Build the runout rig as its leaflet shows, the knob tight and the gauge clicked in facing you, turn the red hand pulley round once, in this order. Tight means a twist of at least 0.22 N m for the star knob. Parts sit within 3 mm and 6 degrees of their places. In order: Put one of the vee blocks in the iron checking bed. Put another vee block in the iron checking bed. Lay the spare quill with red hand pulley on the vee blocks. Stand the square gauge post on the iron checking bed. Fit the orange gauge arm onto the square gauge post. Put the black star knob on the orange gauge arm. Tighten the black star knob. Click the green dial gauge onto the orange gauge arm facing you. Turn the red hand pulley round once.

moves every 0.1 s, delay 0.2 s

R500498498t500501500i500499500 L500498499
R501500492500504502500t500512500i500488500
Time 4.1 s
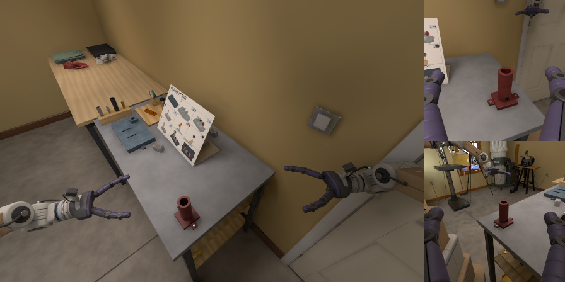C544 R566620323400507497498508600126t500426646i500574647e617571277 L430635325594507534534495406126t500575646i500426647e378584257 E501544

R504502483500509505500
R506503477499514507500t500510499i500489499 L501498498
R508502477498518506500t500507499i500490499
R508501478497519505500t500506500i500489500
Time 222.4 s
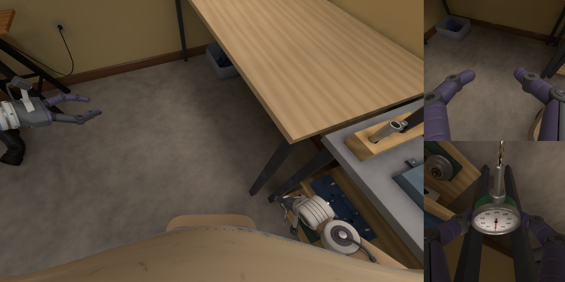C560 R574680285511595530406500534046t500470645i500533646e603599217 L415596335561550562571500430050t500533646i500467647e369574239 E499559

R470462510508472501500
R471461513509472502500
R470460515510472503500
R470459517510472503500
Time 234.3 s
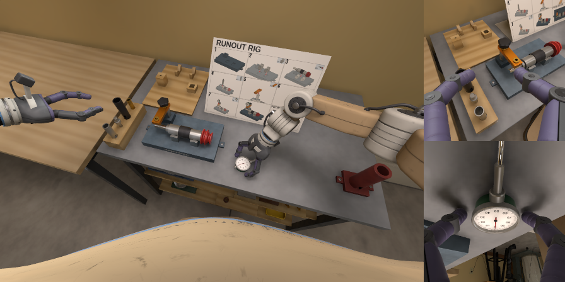C560 R530657316462591484534498406070t500457646i500543646e592572293 L415596337561550562571500430050t500533646i500467647e370574242 E499559

Rt500504500
hold
Rt500505500
Rt500504501
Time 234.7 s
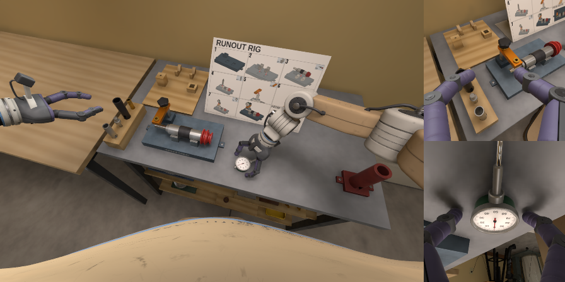C560 R530657316462591484534498406077t500451646i500544646e593572293 L415596337561550562571500430050t500533646i500467647e370574241 E499559

R503492500 L506499495500501500500t500512500i500488500
R506482501 L516500490500502501500t500513500i500487500
R508471502499503501500t500505500i500495500 L529502482500504501500
R509465502497507501500 L541504475499506502500
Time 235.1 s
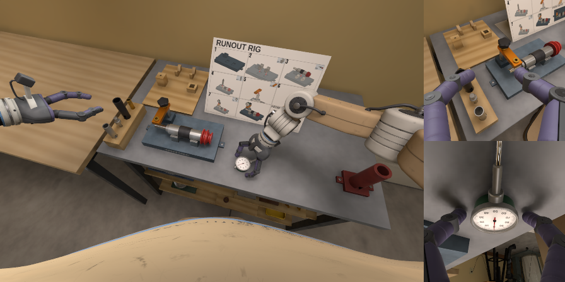C560 R531656316462591484534498406072t500456646i500544646e593572293 L416596337561550562571500430054t500536646i500465647e370574241 E499559

R506464503493514502500t500504499i500495500e513484503 L549506470499507502500
R501466502487524504500t500501499i500498500e514483502 L554507468499507502500
R498467502482533506500t500506499i500490499e517486499 L556510469498508502500
R497466503478540507500t500501500i500497500e519494493 L558514471498509502500
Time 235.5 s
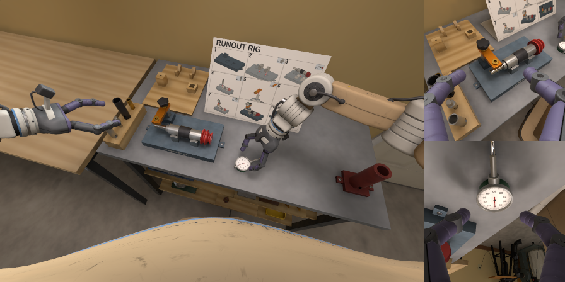C560 R533644318460590485523494403063t500461646i500540646e599567294 L431598328564552557566501425075t500546646i500455647e372578239 E499559

R498467504474544507500t500506500i500492500 L559519475499509502500
R499470505472544508500t500498501i500502501 L558522479499508502500
R500473507470543509500 L558525481499508502500
R501474508469542509500 L557527483499508502500
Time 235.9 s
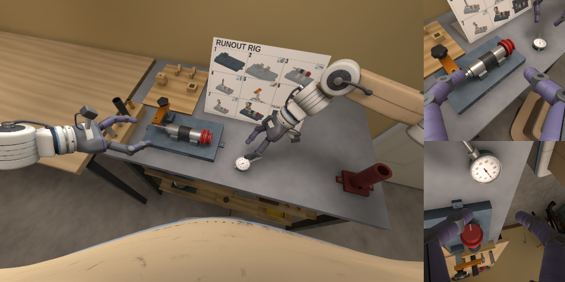C560 R531630319444582486473466410053t500465645i500535646e607563291 L454605316568555548557501418075t500546646i500454647e378586241 E499559

R503475508467540510500 L556529486498508502500
R505475508465539511500 L555531490498508502500
R507476509463537512500 L554531494499507502500
R509476510462536513500 L551532498499507502500
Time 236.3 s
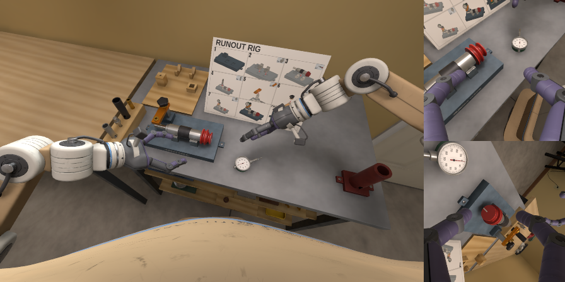C560 R531619323427568492439431461057t500463646i500536647e613567285 L477616310571558540548501412075t500546646i500454647e394597246 E499559

R511477510461534514500 L549534501499506502500
R512478509460531514500 L546533504499505501500
R515479508458529515500 L542533506499504501500
R516480507458527516500 L536531507500503501500
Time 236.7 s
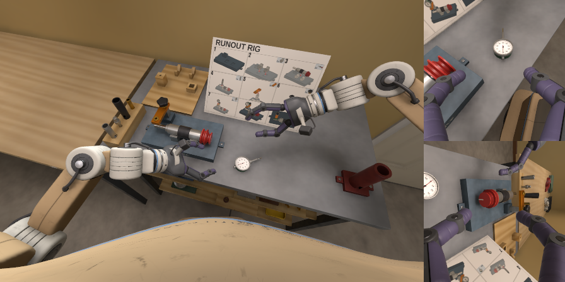C560 R534610327416554500447418524057t500463646i500536647e617570278 L496628308573560532539501408075t500546646i500454647e412604248 E499559

R516484506460523516500 L527528506500502501500
R516490505464519515500 L519524505
R514495503467515513500 L511517504
R513500502470513512500
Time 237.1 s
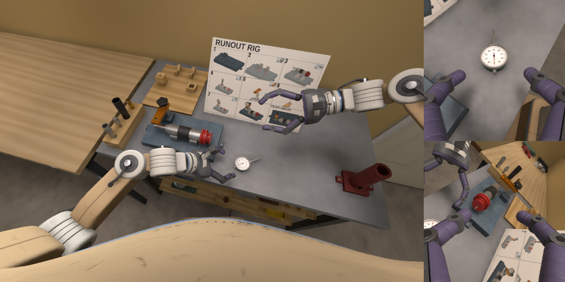C560 R541601332407535509489448585057t500463646i500536647e620574272 L515643311574562526533500406075t500546646i500454647e425606251 E499559

R511501501475510511500 L499501501
R508502501481507509500
R505501500488505506500
R501500499495502502500
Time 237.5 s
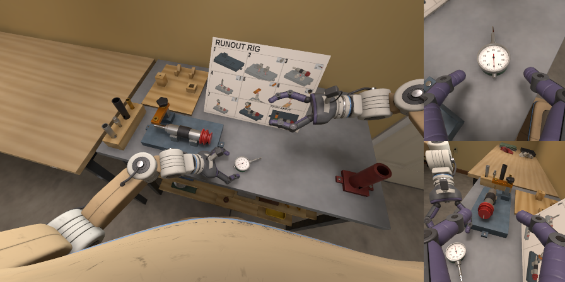C560 R546600333404525514510485598057t500463646i500536647e620577268 L518648312574562526533500406075t500546646i500454647e428606252 E499559

hold
hold
R499498499
hold
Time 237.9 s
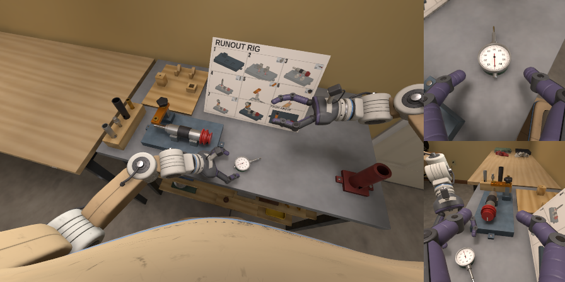C560 R548601334403521516516500599057t500463646i500536647e619578268 L518648312574562526533500406075t500546646i500454647e428606252 E499559

L502502500
L508507501
L512511503t500497500i500504500
L513513504t500491499i500513499
L512512505t500496500i500506500
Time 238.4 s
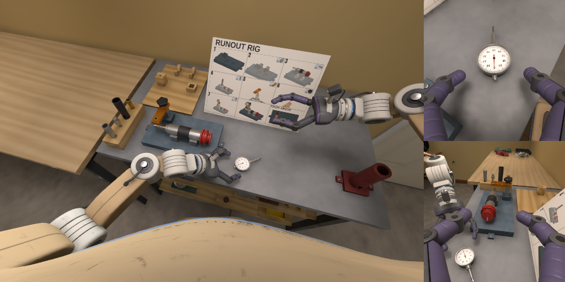C560 R548601334403521516516500599057t500463646i500536647e619578268 L520650313574562526533500406075t500546646i500454647e429606252 E499559

L511510504501499500500t500501500i500498500
L510508503
L509507502i500496500
L507505502
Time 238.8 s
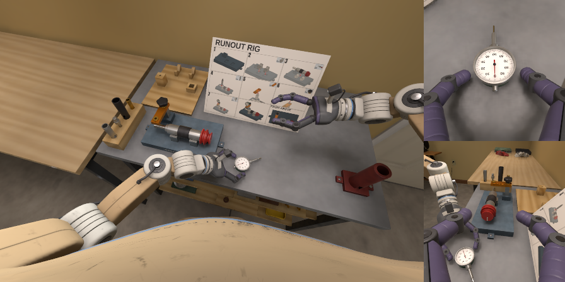C560 R548601334403521516516500599057t500463646i500536647e619578268 L525655315574562526534500406064t500541646i500461646e434605254 E499559

hold
hold
hold
Lt500495500i500505500
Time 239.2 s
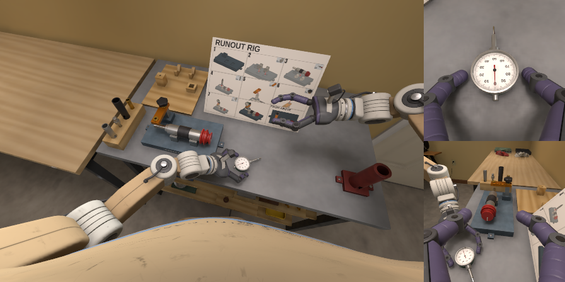C560 R548601334403521516516500599057t500463646i500536647e619578268 L528657316574561527534501406070t500544646i500458646e437604256 E499559

hold
Lt500495500i500505500
Lt500495500i500505500
Lt500495500i500505500
Lt500495500i500505500
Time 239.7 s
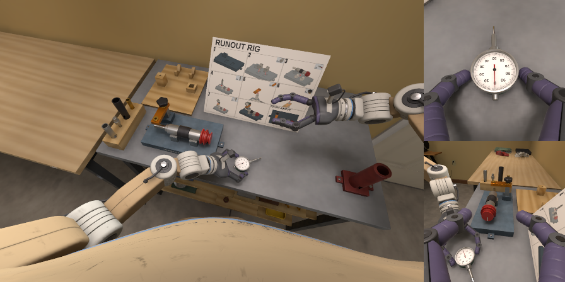C560 R548601334403521516516500599057t500463646i500536647e619578268 L528657316574562527534501406060t500539646i500462646e437604256 E499559

Lt500495500i500505500
Lt500501500i500505500
Lt500495499i500507499
Lt500483496i500524494
Lt500472491i500537485
Lt500470489i500541482
Lt500469489i500543481
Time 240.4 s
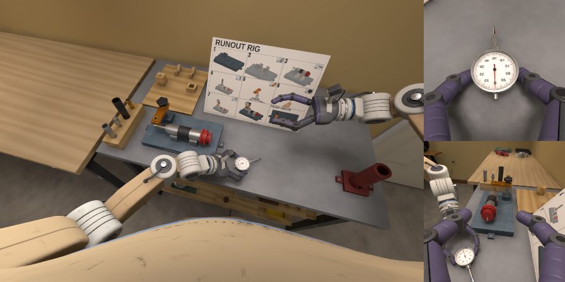C560 R548601334403521516516500599057t500463646i500536647e619578268 L528657316574562527534501406048t500533646i500469646e437604256 E499559

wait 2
L499488499
L499477499
L499469500501502500500
L498466502503505501500
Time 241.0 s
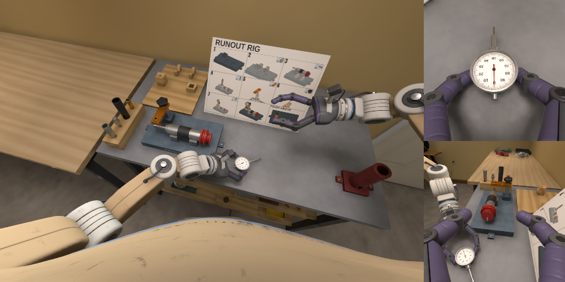C560 R548601334403521516516500599057t500463646i500536647e619578268 L528657316574562527534501406046t500532645i500469646e437605256 E499559

L495462506507510503500
L492460509511516506500
L488462511513519509500
L484466512513519512500
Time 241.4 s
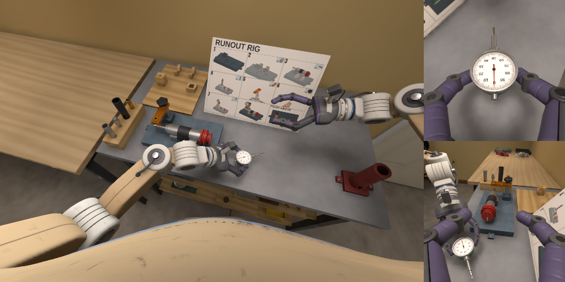C560 R548601334403521516516500599057t500463646i500536647e619578268 L527643317574562525527506404046t500532645i500469646e435604258 E499559

L481469510513519514500
L478471509513519515500
L475475507512518515500e489467540
L471478506513518515500e482462540
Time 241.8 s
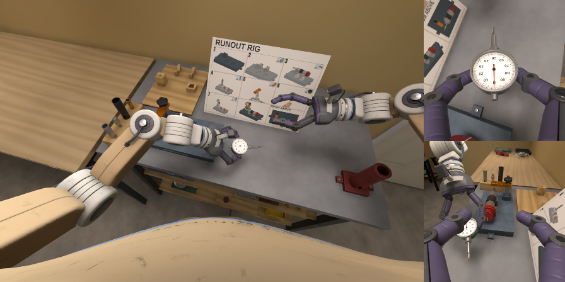C560 R548601334403521516516500599057t500463646i500536647e619578268 L521630321570569518499526403046t500532645i500469646e433596273 E499559

L468480504513518515500e478461536
L466482502513518515500e477462531
L465484501513518514500e476464524
L463484500515518514500e473464520
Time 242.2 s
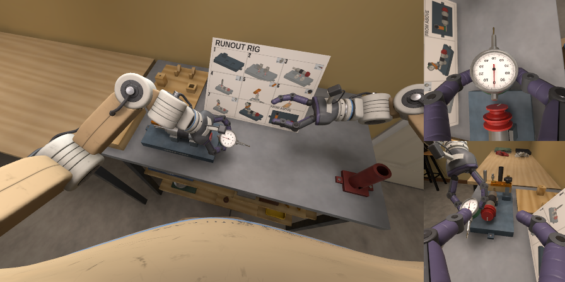C560 R548601334403521516516500599057t500463646i500536647e619578267 L510622324558580517469540414046t500532645i500469646e426583287 E499559

L462485500515518514500e471465515
L462487500515518513500e471466511
L461487502516518513500e469466507
R497499498 L461488503517517513500e469466504
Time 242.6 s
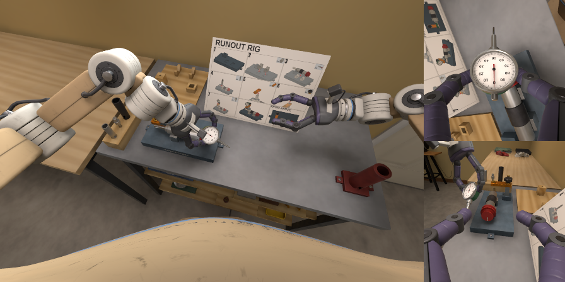C560 R548601333403521516516500599057t500463646i500536647e619578267 L496616324547586521442548434046t500532645i500469646e415570295 E499559

R488501499 L463488504516515512500e472467501
R477504501500501500500 L464487506517515512500e473468498
R464508502 L465487508517515513500e475468497
R457510503500502500500 L466487511517515514500e478468496
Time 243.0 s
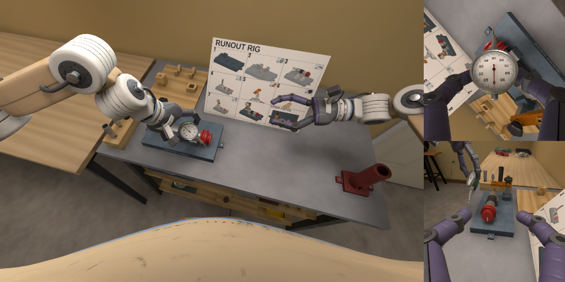C560 R547602334403521516516500599057t500463646i500536647e619579268 L481612326538587532421548462046t500532645i500469646e403557297 E499559

R453511504 L467485514517514514500e480471494
R453510504500502500500 L469484517516514514500
R453511504500502499500 L471484520515514516500
R452512504500502499500 L472485524513514517500
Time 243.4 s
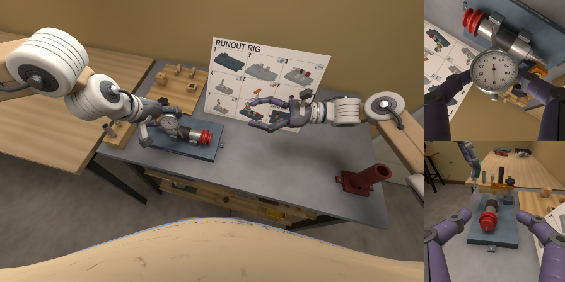C560 R533605335404520517518500598057t500463646i500536647e610585270 L468607331530584545409539488046t500532645i500469646e393544295 E499559

R453511504501502500500 L474485527511514518500
R453511504501503500500 L476489527509514518500
R453511504 L482499521506511514500
R455511503500502499500 L489510512503507509500
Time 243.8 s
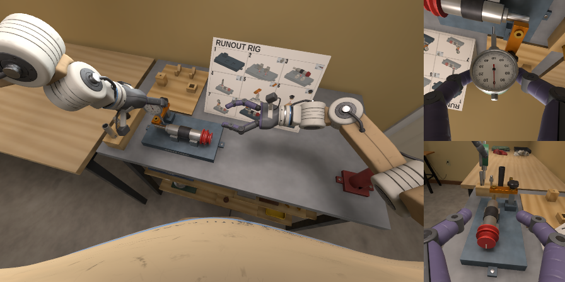C560 R514610337404521519519500598057t500463646i500536647e599591273 L456602340522580556403518513046t500532645i500469646e389540292 E499559

R464509503500502499500 L495510504
R473506501
R486502500500501500500 L501499498501500500500
hold
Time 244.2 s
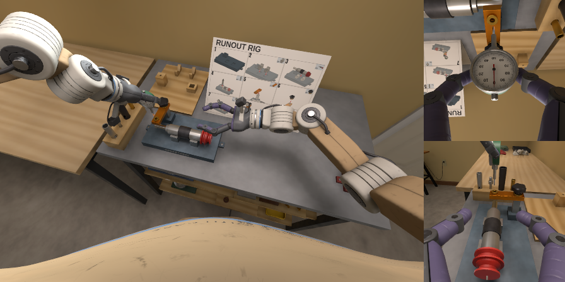C560 R495615339404521521521500598057t500463646i500536647e586593276 L450603348516579559404500527046t500532645i500469646e388541291 E499559

R501499499
hold
hold
hold
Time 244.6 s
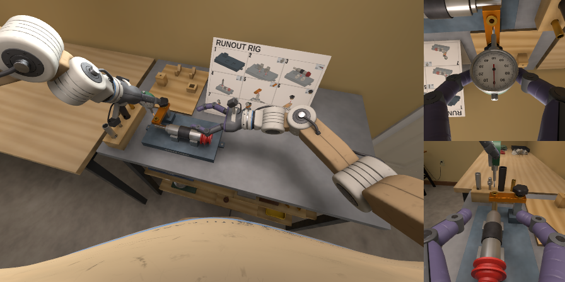C560 R490617340405521522523500597057t500463646i500536647e583594276 L450604348516579559404499527046t500532645i500469646e388541291 E499559

L501498498
L502498498
hold
L502498498
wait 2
L501501499
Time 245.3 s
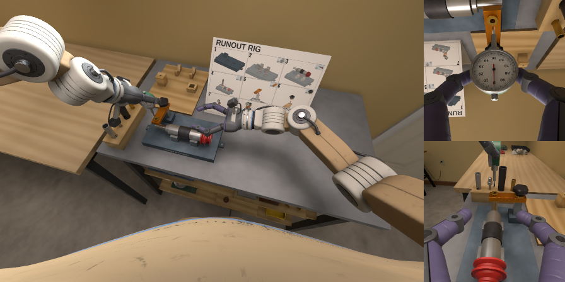C560 R490617340405521522523500597057t500463646i500536647e583594276 L450604348516579559404499527046t500532645i500469646e388541291 E499559

L501505499
L501509499
L501510499
L501511499
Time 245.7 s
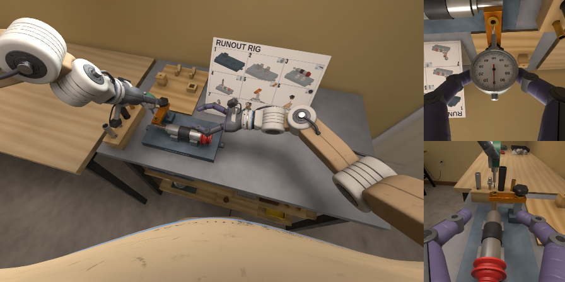C560 R490617340405521522523500597057t500463646i500536647e583594276 L450605348517579559404500527046t500532645i500469646e388542291 E499559

L500511498
L500507498
hold
hold
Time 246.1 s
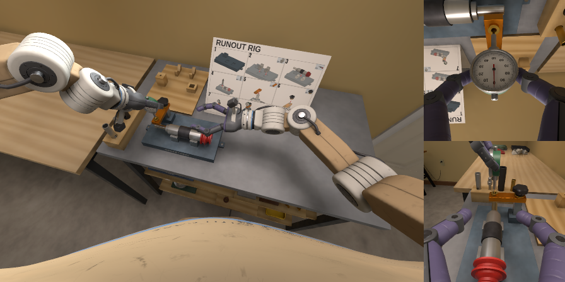C560 R490617340405521522523500597057t500463646i500536647e583594276 L450610348516579559404500527046t500532645i500469646e388545291 E499559

hold
L501499499
L501501500
L501503499
L501504498
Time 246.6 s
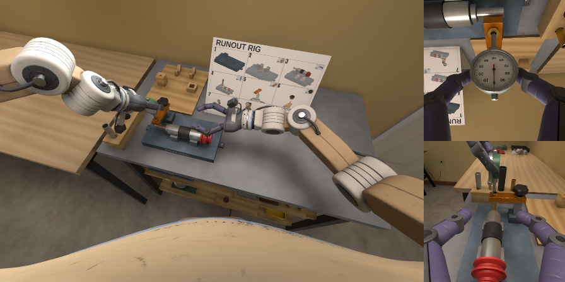C560 R490617340405521522523500597057t500463646i500536647e583594276 L450611349517579559404500527046t500532645i500469646e388546290 E499559

L501503498
hold
hold
hold
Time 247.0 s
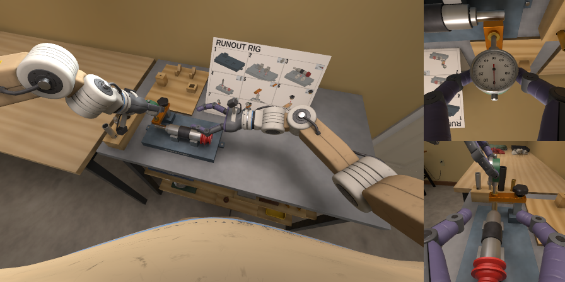C560 R490617340405521522523500597057t500463646i500536647e583594276 L450613349516579559404500527046t500532645i500469646e388547290 E499559

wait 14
L501499499
L501505499
L500511499
L500512498
L500509499
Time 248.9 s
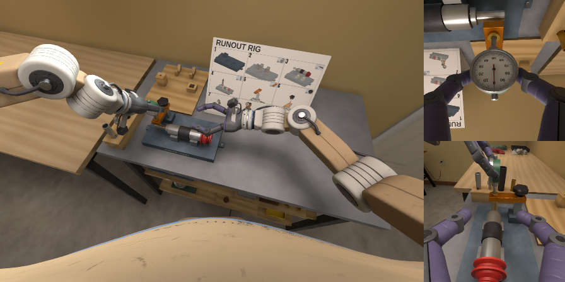C560 R490617340405521522523500597057t500463646i500536647e583594276 L451614349516579559404499527046t500532645i500469646e388548290 E499559

L500508498e501504499
L500507498e502501500
L500510498e502503500
L500512498e501507499
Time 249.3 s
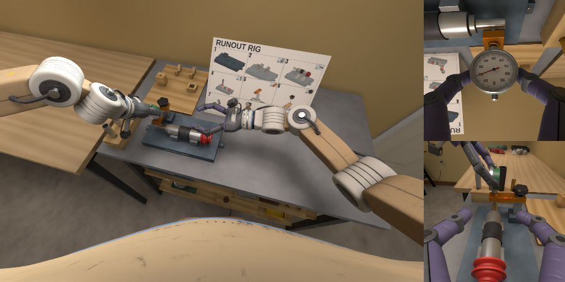C560 R490617340405521522523500597057t500463646i500536647e583594276 L450619349517579559404500527046t500532645i500469646e388551289 E499559

L499512498
hold
hold
hold
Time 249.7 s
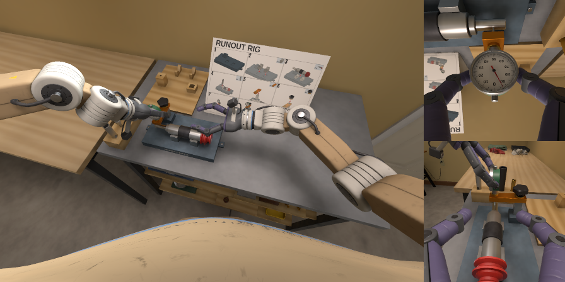C560 R490617341405521522523500597057t500463646i500536647e582594278 L450620350517578560404500527046t500532645i500469646e387551290 E499559

L500507499
L500504499
L500501499
L500498498
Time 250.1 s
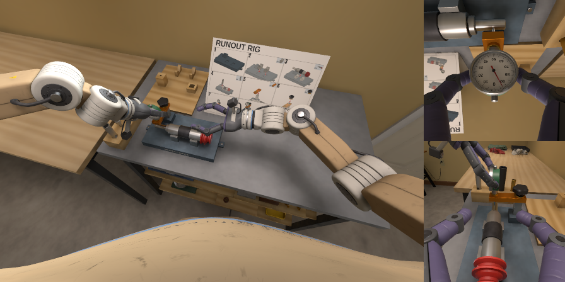C560 R490617341405521522523500597057t500463646i500536647e582594278 L450620350517578560404500527046t500531645i500469646e387551290 E499559

L500495498
L500493498
hold
hold
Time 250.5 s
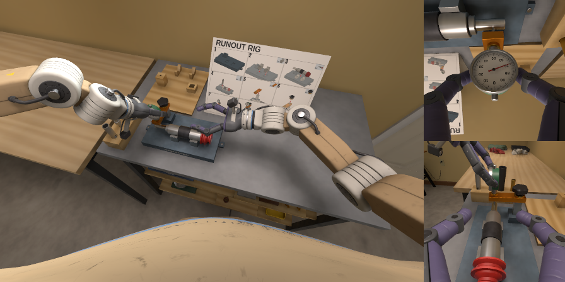C560 R490617340405521522523500597057t500463646i500536647e583594277 L450619349517579559404500527046t500532645i500469646e387550289 E499559

hold
hold
L500495498
hold
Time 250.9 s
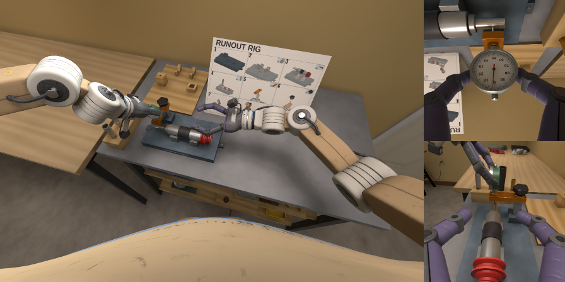C560 R490617340405521522523500597057t500463646i500536647e583594276 L450618349517579559404500528046t500532645i500469646e387550289 E499559

L500497498
L501499498t500477493i500533488
L500500498t500492499i500512498
Lt500501500i500499500
Lt500503500i500497500
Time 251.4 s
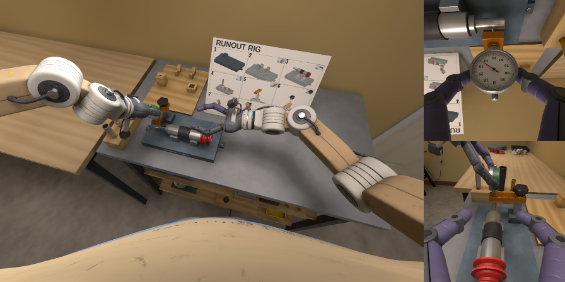C560 R490617340405521522523500597057t500463646i500536647e583594276 L450619349517579559404500528047t500532645i500469646e387550289 E499559

L501498499t500505500i500496500
Lt500510500i500490500
Lt500508500
Li500494500
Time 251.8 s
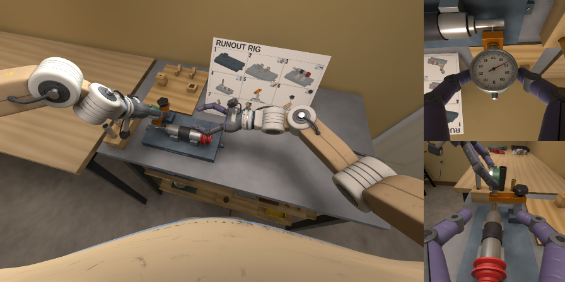C560 R490617340405521522523500597057t500463646i500536647e583594276 L450619349517579559404500527055t500536646i500465647e387550289 E499559

hold
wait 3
R508501497494500500500 L499490493
R516504496486500501500 L497481488
R525508495478500501500 L495473484
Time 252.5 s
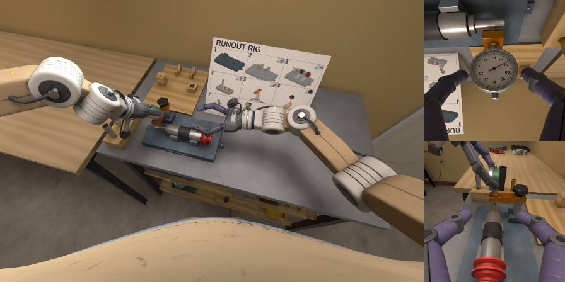C560 R490617340405521522523500597057t500463646i500536647e583594276 L450619349516579559404499527069t500543646i500457647e388550289 E499559

R530510493472499501500 L492471481
R533511493469499501500 L483472477
R533511493469499501500 L473475474
R526509494475500501500 L467478473
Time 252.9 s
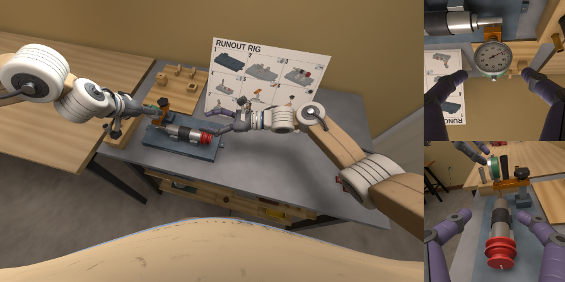C560 R497620339405524517523522595057t500463646i500536647e586592278 L449611344517579559404500528069t500543646i500457647e384545288 E499559

R519506495482500501500 L467481474
R510502496491499500500 L472485478
R504499497497499500500 L480488484
L489493491
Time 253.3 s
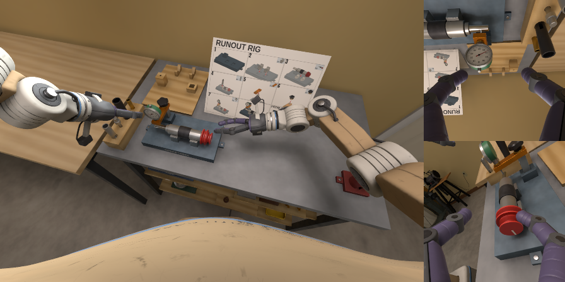C560 R509625336404527506522559578057t500463646i500536647e589587283 L436601333517579560404500527069t500543646i500457647e373539277 E499559

L497497496
hold
hold
hold
